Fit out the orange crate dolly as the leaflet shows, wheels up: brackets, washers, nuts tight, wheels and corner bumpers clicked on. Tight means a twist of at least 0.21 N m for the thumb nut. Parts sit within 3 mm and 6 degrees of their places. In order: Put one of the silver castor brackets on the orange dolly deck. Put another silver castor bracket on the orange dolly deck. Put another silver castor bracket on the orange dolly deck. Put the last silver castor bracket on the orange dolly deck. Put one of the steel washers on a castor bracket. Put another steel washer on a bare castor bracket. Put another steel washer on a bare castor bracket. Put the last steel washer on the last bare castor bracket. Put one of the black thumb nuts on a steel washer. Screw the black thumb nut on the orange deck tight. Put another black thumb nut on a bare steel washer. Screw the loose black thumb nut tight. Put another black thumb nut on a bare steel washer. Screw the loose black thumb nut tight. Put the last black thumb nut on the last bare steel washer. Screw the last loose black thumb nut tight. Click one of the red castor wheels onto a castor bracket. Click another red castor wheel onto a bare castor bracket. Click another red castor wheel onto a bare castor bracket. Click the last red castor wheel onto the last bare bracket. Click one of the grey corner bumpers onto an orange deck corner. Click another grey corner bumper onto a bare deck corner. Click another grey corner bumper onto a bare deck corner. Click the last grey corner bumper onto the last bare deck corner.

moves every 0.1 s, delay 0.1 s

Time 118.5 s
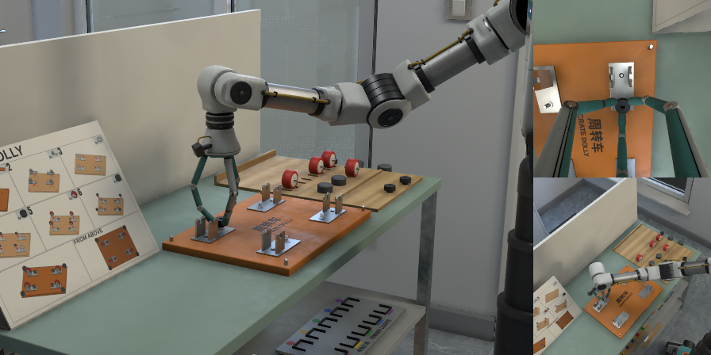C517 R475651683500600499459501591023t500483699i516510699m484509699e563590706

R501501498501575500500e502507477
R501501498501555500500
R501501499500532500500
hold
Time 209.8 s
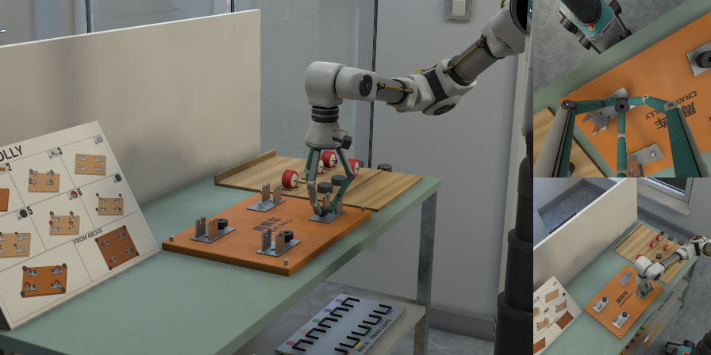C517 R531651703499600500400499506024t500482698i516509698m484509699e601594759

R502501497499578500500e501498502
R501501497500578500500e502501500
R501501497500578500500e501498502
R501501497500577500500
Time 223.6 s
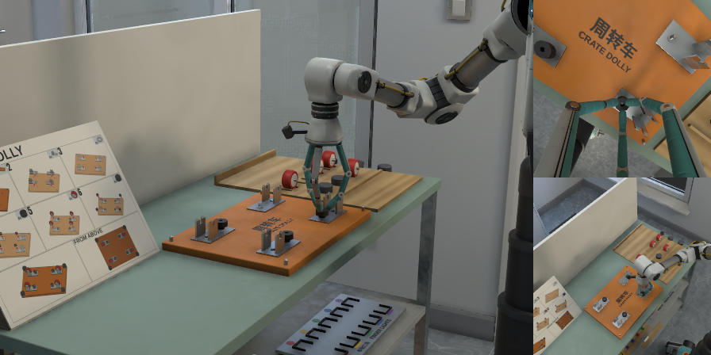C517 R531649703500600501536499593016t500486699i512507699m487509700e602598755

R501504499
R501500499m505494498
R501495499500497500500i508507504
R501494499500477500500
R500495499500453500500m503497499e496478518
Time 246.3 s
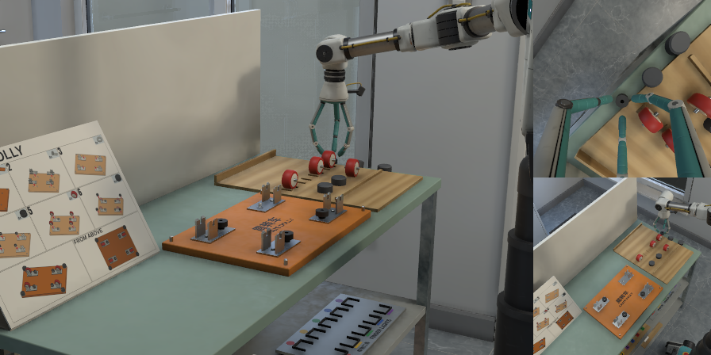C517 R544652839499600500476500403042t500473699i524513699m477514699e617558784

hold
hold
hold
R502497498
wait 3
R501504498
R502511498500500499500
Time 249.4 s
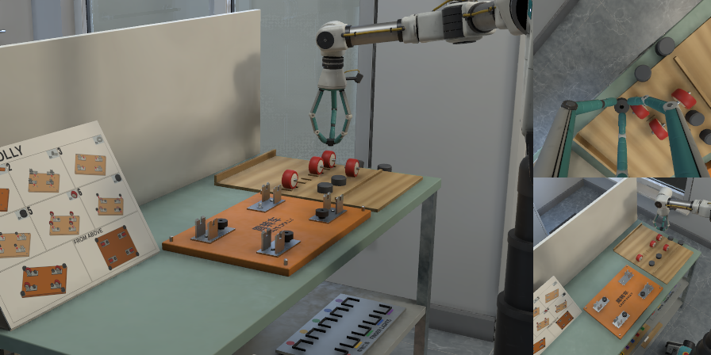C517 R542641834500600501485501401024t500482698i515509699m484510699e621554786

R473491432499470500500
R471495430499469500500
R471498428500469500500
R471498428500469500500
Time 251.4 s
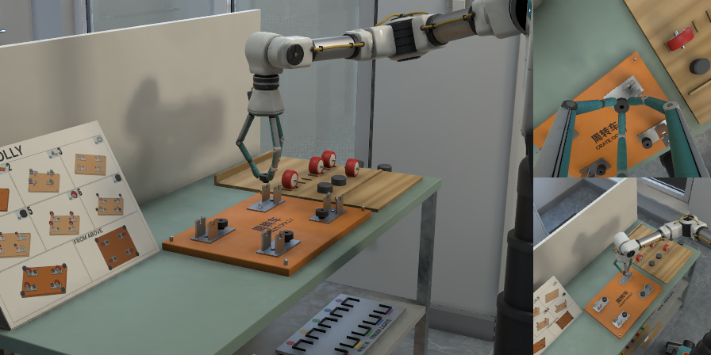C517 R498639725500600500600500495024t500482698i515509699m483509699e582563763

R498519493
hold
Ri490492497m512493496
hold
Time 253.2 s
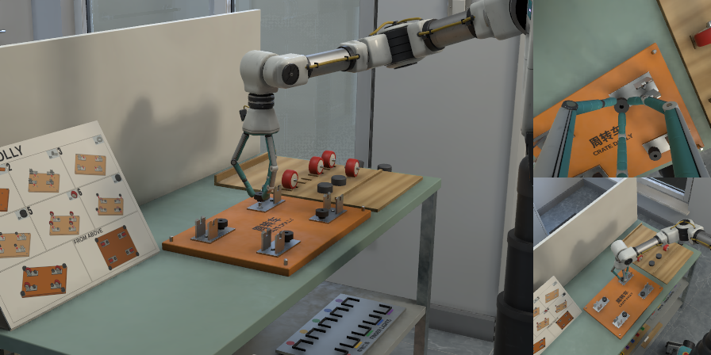C517 R496648722500600500600500502024t500482699i516509699m484509699e579566760

R501505499500547500500
R501501499500566500500
R501501499500575500500i489492495m510490496
R500501499500578499500e501512495
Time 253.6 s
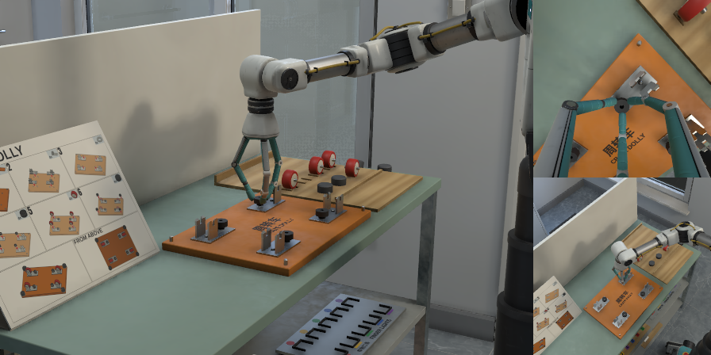C517 R495651722500600500593500464024t500482699i516509699m484510699e580569759

R500501499500579499500
R500501499500580500500
R500501500500580500500
R501501500500580500500i487493496m509490496
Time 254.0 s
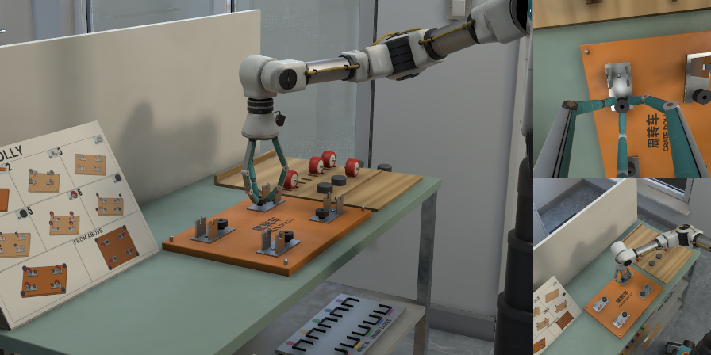C517 R495651721500600499534499406024t500482699i517508699m485510698e580573757

R501501500500580500500
R501501500500580499500e503515492
R501501500500580499500
R501501500500580500500
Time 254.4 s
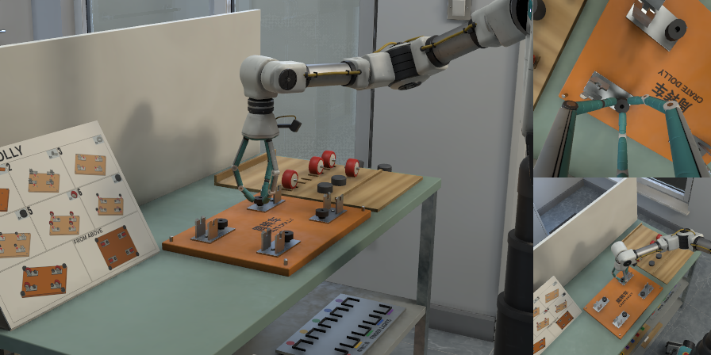C517 R495651721500600499450499413024t500482699i516508699m485510698e581578755

R501501500501580500500
R501501500501581500500
R501501500500581500500i487494496m508489496e502518488
R502501500500580500500
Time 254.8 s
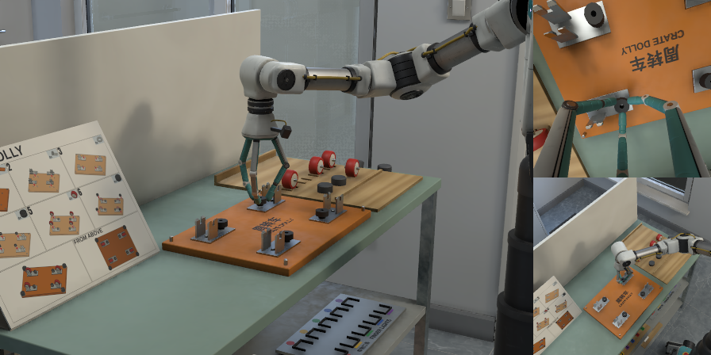C517 R495651721500600500402500483024t500482699i516508699m485510698e582584752

R502501500500580500500
R502501500500580500500
R502501500500580500500
R502501500500580500500e501520480
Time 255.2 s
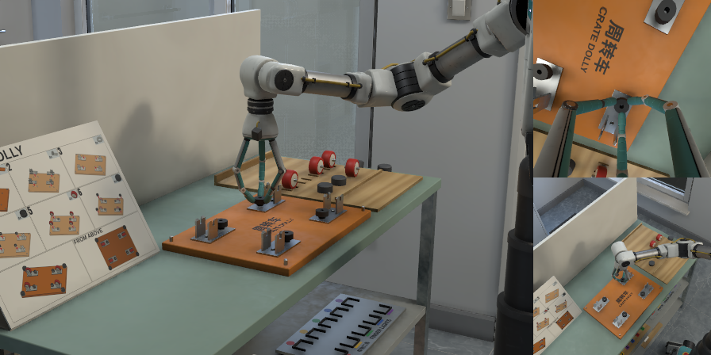C517 R495651721500600500424500564024t500481699i516509699m484509698e583590747

R502501499500580499500
R502501499501580499500
R502501499501576499500
R502501499501556500500
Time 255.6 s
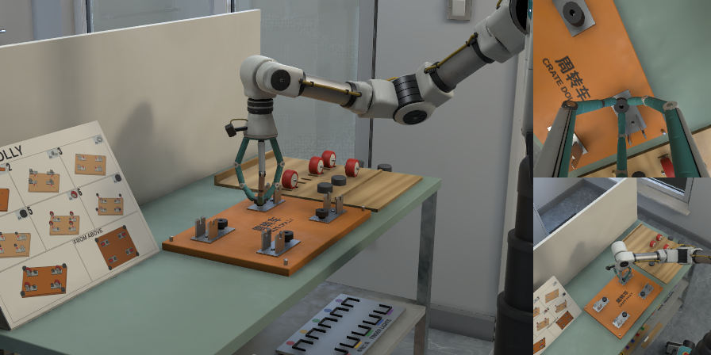C517 R495651722500600499500501600024t500481699i515509699m484509698e584596740

R502501499501533500500i490493497m509491497
hold
hold
hold
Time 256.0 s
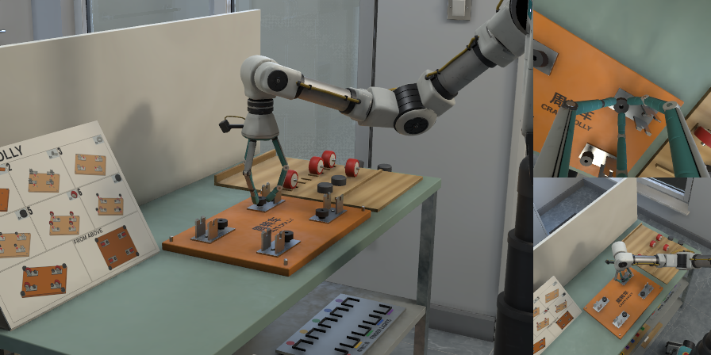C517 R495651722500600500547500588024t500481699i516508699m484508698e584600734

hold
Rt500507497i492495497m507493497
R501498498t500502499i497498499m502498499e500497504
R501492498t500499500i501500500m499500500
R501485498500496500500i501501500m499501500
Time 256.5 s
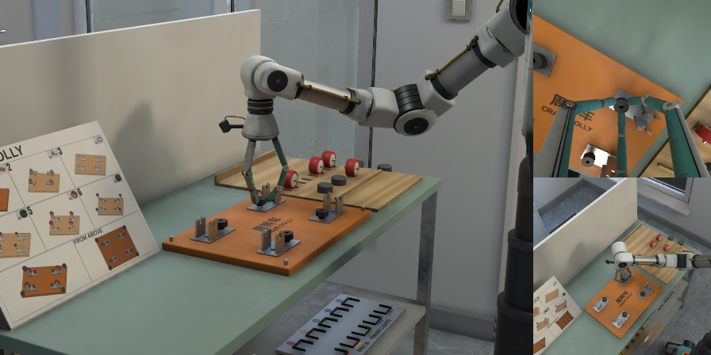C517 R495651722500600500548500588025t500480699i516508699m484509698e584600735

R501485498500477500500t500499500i501501500m498501500
R501488498500455500500t500504499i494497498m505498499
R500494499500438500500t500517495i478488492m521489493
R500497499500430500500t500500501i500501501m500501501
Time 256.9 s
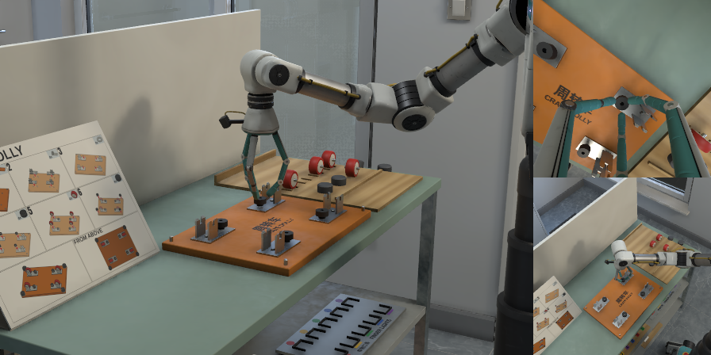C517 R495647721500600500530500595025t500480699i516508698m483509698e583598737

R500498499500427500500t500499502i504503503m497502503e499478525
R501499499500426500500t500503499i495498499m506497499
R501499499500425500500t500521492i474485488m527485488
R502499499499425499500t500501500i499499500m502499500
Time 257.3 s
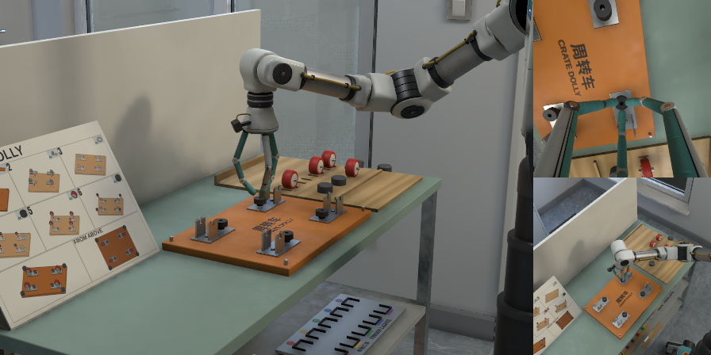C517 R495647721499600501454499589011t500487698i510506698m490506698e583592745

R501498499499425499500t500493504i508506504m492506504
R501498499500425500500
R501499499500425500500
R501499499500426500500e498480514
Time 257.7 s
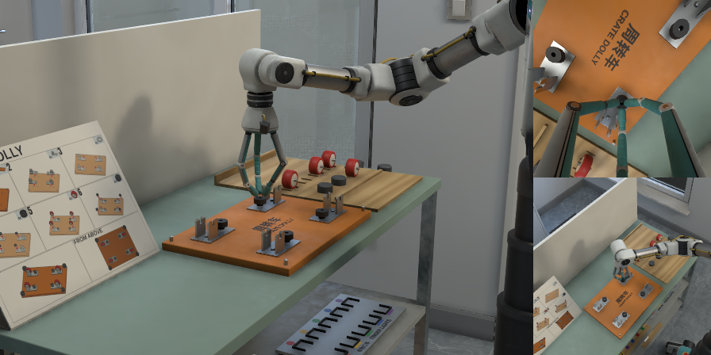C517 R495647721500600500403500526013t500487699i511506699m489507699e582586750

R501499499500426500500i501500500
R500498499500426500500
R501498499500425500500
R501499499500425500500
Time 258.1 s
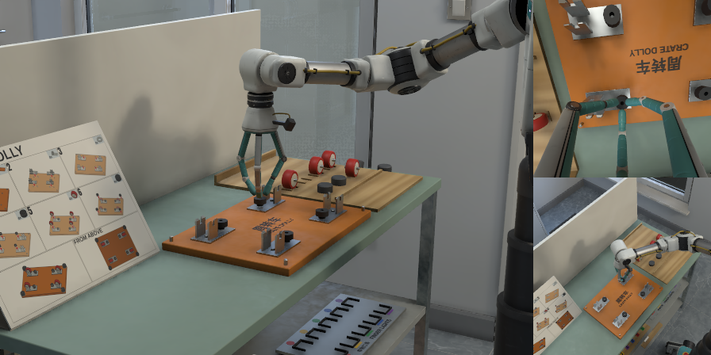C517 R495647722500600500415500447015t500486700i512507700m488507700e581580754

R501498499500425500500
R501499499500425499500
R500498499500425500500
R501499499500425500500
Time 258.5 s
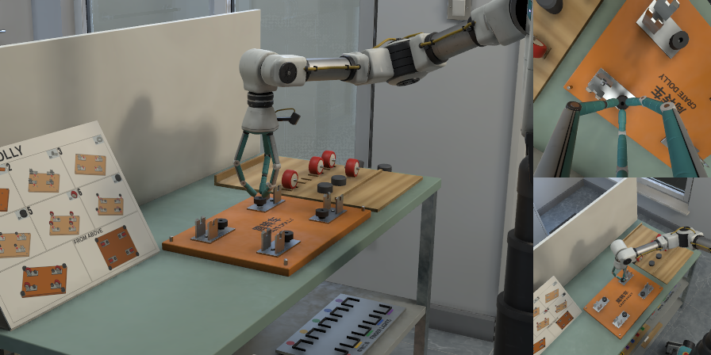C517 R495647722500600500481500402015t500486700i512507699m488507700e581575757

R500498499500425500500
R501499498500425500500e497485505
R501499499500426500500
R501499499500426500500
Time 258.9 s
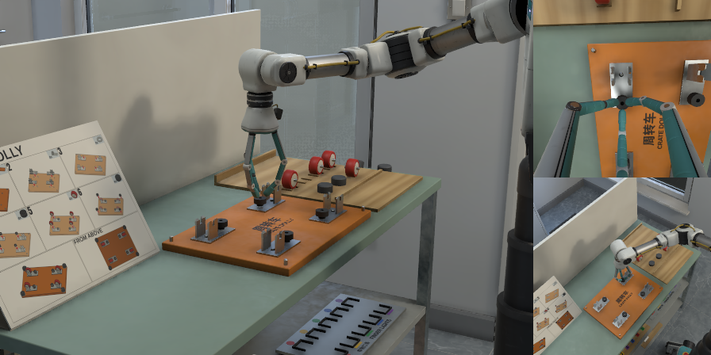C517 R495647722500600500559500420015t500486700i512507699m488507700e580571758

R501498499500425500500
R501499499500429500500
R501503498500448500500
R501508499500474500500
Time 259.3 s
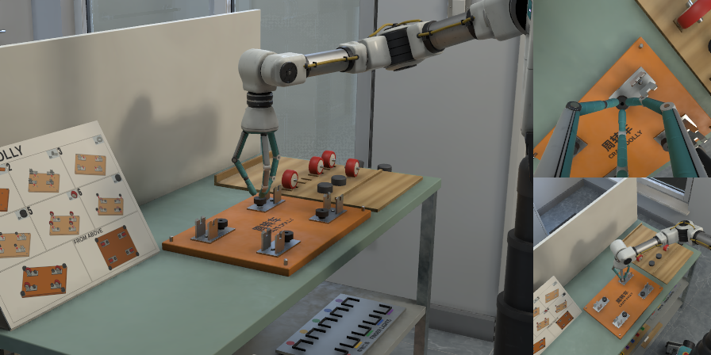C517 R495647722500600500599500488015t500486700i512507699m488507700e579567759

R501508499500512500500
R501505499500544500500
R501504499500566500500e502511497
R501504499500576500500e503512497
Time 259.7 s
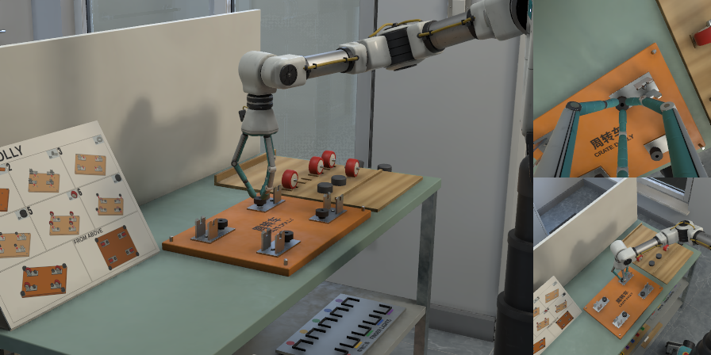C517 R495648722500600500600500493015t500486700i513506699m489508699e579568759

R501504499500580500500i499502501m498498501e503513496
R501504499501581500500i499501500e503514495
R501504499501582500500m497498501
R501504499500582500500t500499500i498501500
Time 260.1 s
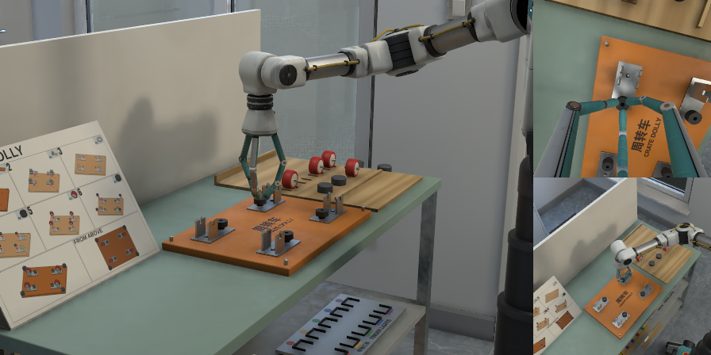C517 R495648722500600500562500422015t500486700i514507700m489508699e580571758

R501504499500582500500m496499502
R501504499500582499500
R501504499500582499500i497502500
R501504499500582499500m496501502
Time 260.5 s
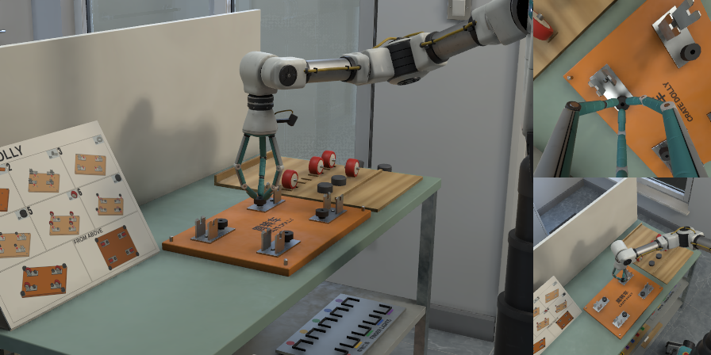C517 R495649722500600500479499402016t500486699i514506700m489506699e581576756

R501504499500582500500i497502500e504517492
R502504499500582500500i497502500m495503503
R502504499500582500500
R501504499500582499500m495504503
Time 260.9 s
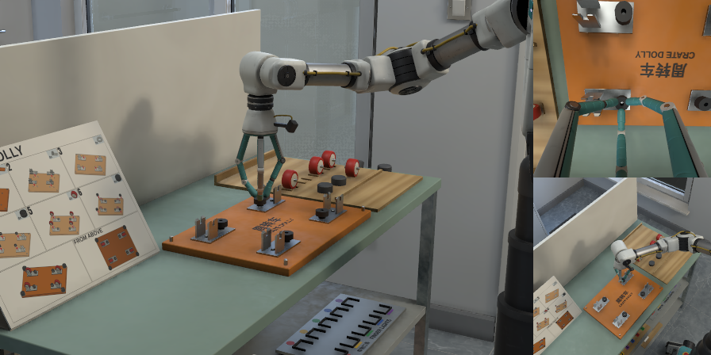C517 R495649722499600500411499455015t500485700i513507700m489505699e582581753

R502504499500582499500t500501500
R502504499500582499500m494504503
R502504499500582500500i500499500m494504503
R502504499500583500500i501498500m494504503e503521482
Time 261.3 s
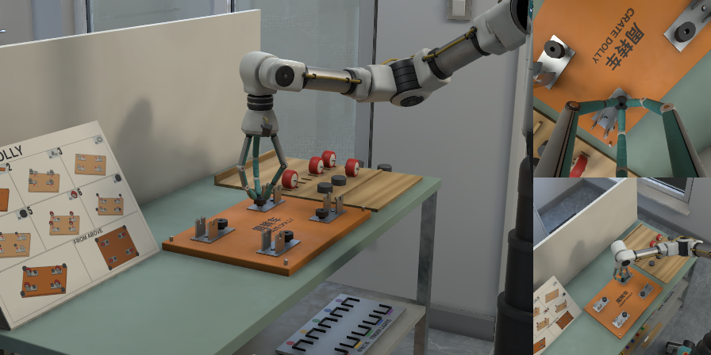C517 R495648721499600500408499540016t500485700i511509700m488506699e582587749

R502504499500583500500m494504503
R502504499500582500500i501499500
R502505499499582500500
R502505499499582500500
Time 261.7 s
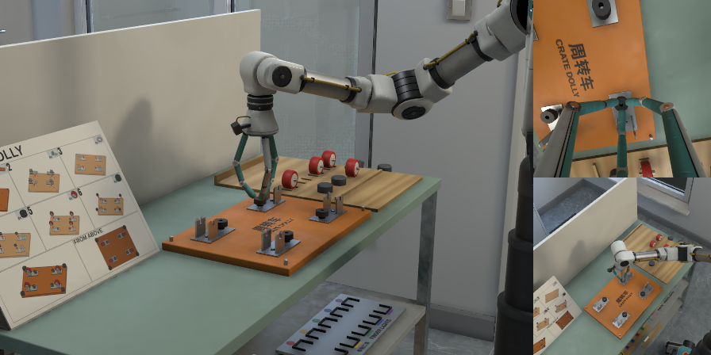C517 R495648722499600500474499596016t500485700i512507700m488507699e583594742

R502505499500582500500e500522471
R503505498500578499500e500519471
R502505498500558499500m494500502
R502505498m493499502
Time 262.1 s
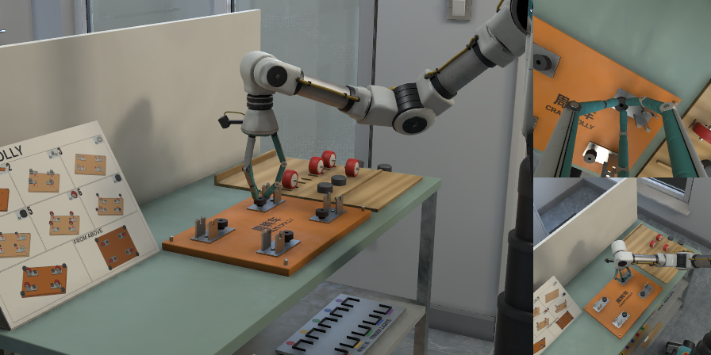C517 R495648722500600500557500582017t500485700i512507700m489510699e583600733

hold
Rm492498503
Rm492497503
hold
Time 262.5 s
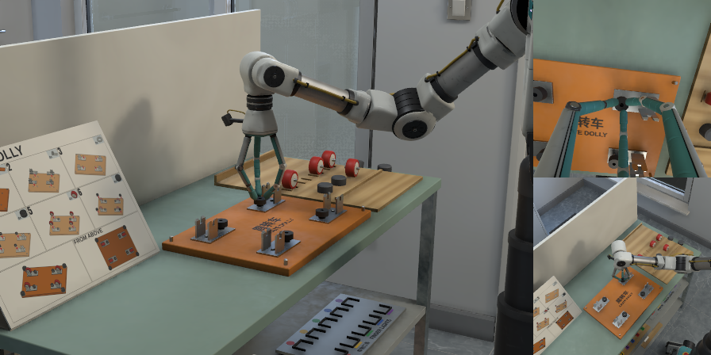C517 R495649722500600500578500563016t500485700i512507700m489510699e582602730

Rm492497503
hold
Rm491497503
R501499497
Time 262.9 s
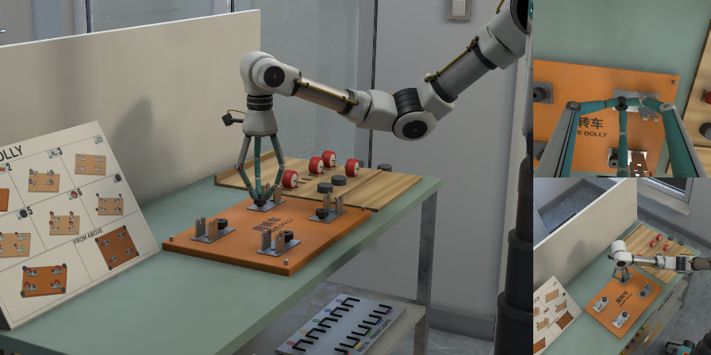C517 R495649722500600500578500562016t500486700i512507700m489508699e582602730

R501495497500497500500m491497503
R501494497500477501500
R501494498500453501500m499500500
R501495500500434501500m506502498e502482530
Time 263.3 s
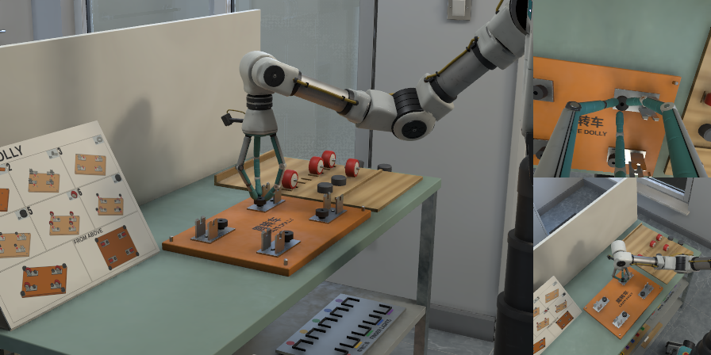C517 R495648721501600500574500567020t500486700i513508700m480505702e582602730

R501497500500425500500m507502498e501479532
R501499500500422500500
R501499499500421500500
R501499499499421500500
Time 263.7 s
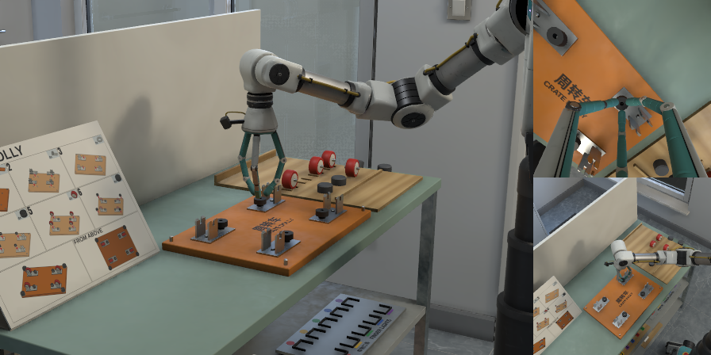C517 R495647722500600501507499600017t500486700i513507700m487507700e583596739

R502499499499421500500e500477524
R501498499500421500500
R501499499500421500500
R501499499500420500500
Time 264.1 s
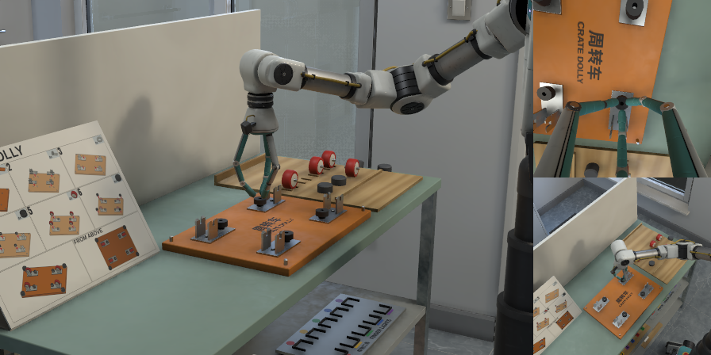C517 R495647722500600500428500570017t500486700i513507700m487507700e583590747

R501499499500420499500
R501499499500420500500
R501498499500420500500
R501498499500420500500
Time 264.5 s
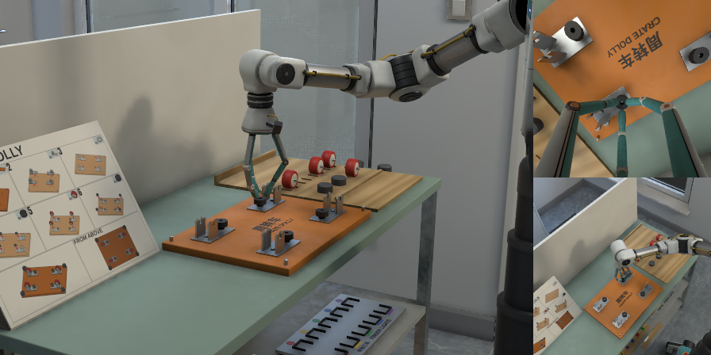C517 R495647722500600500401500490017t500486700i513507700m487507700e582583752

R501498499500420500500e496480511
R501498499500420500500
R501499498500421499500
R501499499500421499500
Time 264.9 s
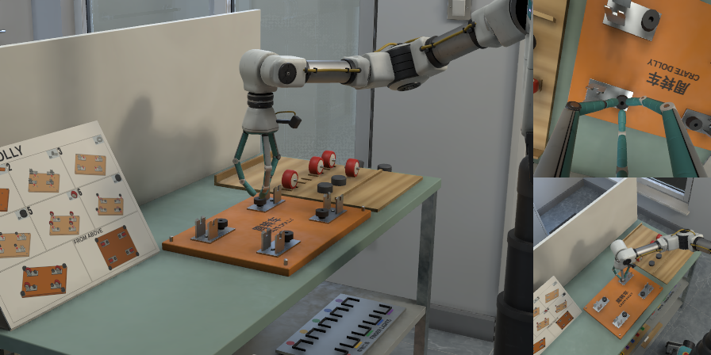C517 R495647722500600500445500417017t500486700i513507700m487507700e581577755

R500499499500420500500
R501499499500420500500
R501498499500420500500
R501498499500420500500
